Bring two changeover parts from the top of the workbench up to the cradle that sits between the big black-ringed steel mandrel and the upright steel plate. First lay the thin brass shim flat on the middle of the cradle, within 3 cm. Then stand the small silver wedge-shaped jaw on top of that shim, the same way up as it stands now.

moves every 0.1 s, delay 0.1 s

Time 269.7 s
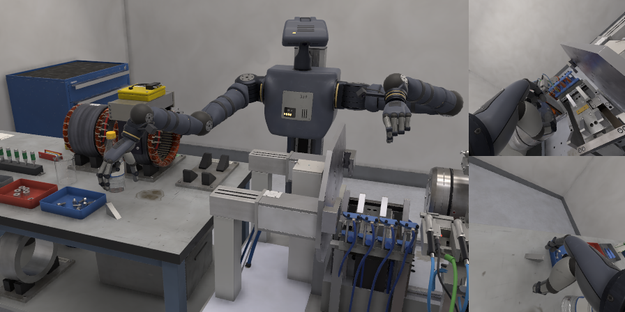C521 R409641565505600495420501440077t515503625i523593626m506596625r490541566l478538559e466617647 L611604549498592460534538586013t518473606i517433608m506457574r490460566l478460559e688593628

R498503495503497509500t500511500i500489500m500488500
R498503495503496509500t500508500i500488500m500488500
R499504495503496509500i500490500m500488500
R498503494503496509500t500503500i500495500m500495500
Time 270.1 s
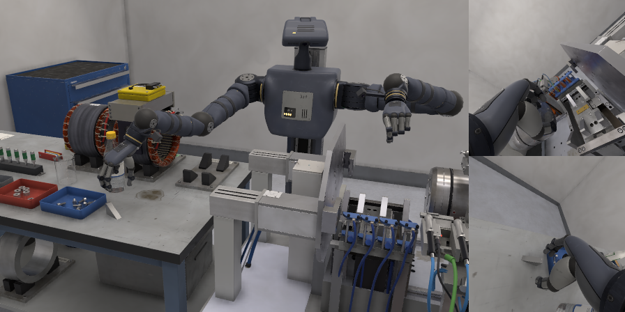C521 R407642563493600500423494436051t515514625i523579625m506581625r490541566l478538559e467617646 L611604549498592460534538586013t518473606i517433608m506457574r490460566l478460559e688593628

R498503494503496509500t500503500i500497500m500495500
R498503494503497509500t500503500
R499504495503497509500t500500499m500499500
R498503495503496509500t501505499i500497499m500497499r500500499l501501500
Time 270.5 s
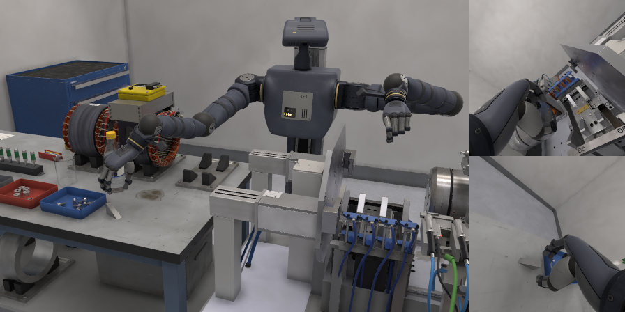C521 R406644561479598504428487432042t515517625i523575625m506575625r490541566l478538559e468618646 L611604549498592460534538586013t518473606i517433608m506457574r490460566l478460559e688593628

R498503495503496509500t500502500i501500500m501500500r500499500
R498503495503497509500t500504500i500498500m500498500r500500499
R499503496502497507500t500500501i500501500m500501500r499500500
R499502497501498505500i500501500
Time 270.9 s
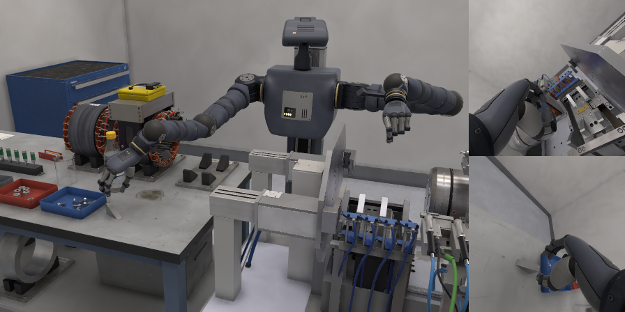C521 R405645559466594507434482427038t515520624i524573625m506573625r490540566l479539559e470618645 L611604549498592460534538586013t518473606i517433608m506457574r490460566l478460559e688593628

R499502498501499504500t500499500m500501500
hold
hold
Rr501500500
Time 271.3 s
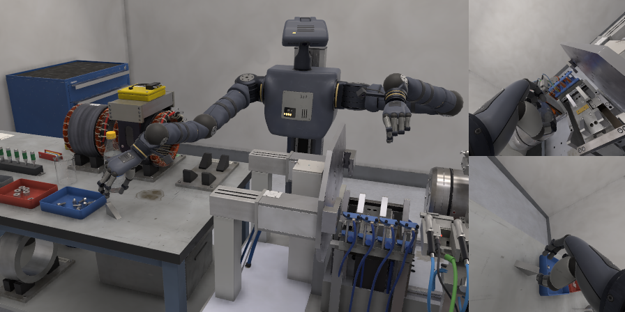C521 R405645558462592508436479426040t515520624i524574625m506574625r490540566l479539559e470619645 L611604549498592460534538586013t518473606i517433608m506457574r490460566l478460559e688593628

hold
R499501500
R498507501
R497513501500499501500
R495520501
R494523501
